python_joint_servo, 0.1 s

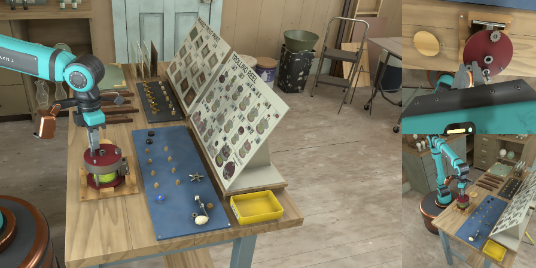R joints 45 -8 107 0 81 138, 422 -367 112, 0 0 -100, -5 -100 0, 16. Camera 113 -1252 742, 53 65 -54, 80 -60 6
arm.servo_j([0.794, -0.139, 1.864, 0.000, 1.410, 2.401])
arm.gripper.move(0.016)

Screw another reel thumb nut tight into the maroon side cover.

arm.servo_j([0.793, -0.138, 1.863, -0.002, 1.412, 2.903])
arm.gripper.move(0.000)
